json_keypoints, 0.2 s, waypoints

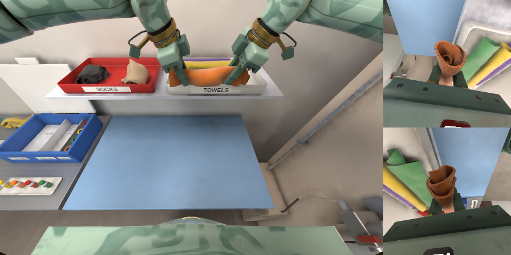R 505 -120 1262, 20 38 -90, -98 0 -22, 23. L 499 18 1262, 19 -34 -92, 98 0 20, 26. Base. Head 0 50. Camera 114 -2 1475, 64 0 -77, 0 -100 0
{"right": {"points": [480.5, -165.4, 1370.1, 525.8, -120.1, 1266.3, 483.3, -120.3, 1256.8]}, "left": {"points": [476.4, 58.3, 1372.6, 522.0, 17.8, 1266.7, 476.9, 17.7, 1257.3]}, "base": [0.0, 0.0, 0.000], "head": [-0.001, 0.873]}

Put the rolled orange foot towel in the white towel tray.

{"right": {"points": [478.9, -163.6, 1371.1, 523.5, -118.6, 1267.1, 482.9, -118.7, 1257.9]}, "left": {"points": [474.8, 60.1, 1373.3, 519.8, 19.4, 1267.4, 476.3, 19.4, 1258.3]}, "base": [0.9, -1.1, 0.000]}
